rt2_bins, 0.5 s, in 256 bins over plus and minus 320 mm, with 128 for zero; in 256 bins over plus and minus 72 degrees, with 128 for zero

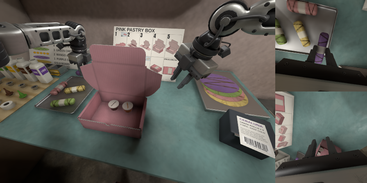R 461 -72 161, 17 25 -95, -76 -59 -29, 32. L 570 403 85, 1 16 -99, 100 -6 0, 28. Base. Camera 123 15 389, 74 14 -66, 18 -98 0

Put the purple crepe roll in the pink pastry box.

0 128 128 128 128 128 128 180 81 127 139 123 129 68 192 128 128 128
